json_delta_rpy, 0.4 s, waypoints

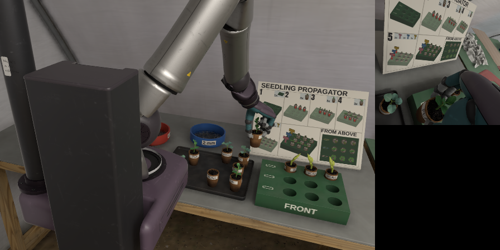R 487 -241 180, 0 0 -100, 65 -76 0, 33, tips 15 21 124, 24 69 125, 6 69 125, -10 43 56, -22 42 51. Base. Camera -483 -274 662, 86 25 -44, 29 -96 3

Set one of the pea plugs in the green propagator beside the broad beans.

{"arm": {"position": {"x": -44.7, "y": -124.6, "z": -52.4}, "rotation": {"roll": -0.1, "pitch": 0.0, "yaw": -0.1}, "grip": 0.19, "thumb": {"thumb_x": 1.6, "thumb_y": 14.8, "thumb_z": -3.1}, "index": {"index_x": -1.1, "index_y": -8.1, "index_z": -2.0}, "middle": {"middle_x": 0.0, "middle_y": -5.9, "middle_z": -1.9}, "ring": {"ring_x": -0.1, "ring_y": 0.0, "ring_z": 0.1}, "little": {"little_x": 0.4, "little_y": 0.0, "little_z": 0.0}}, "base": {"forward": -0.1, "left": 0.0, "turn_left": 0.0}}
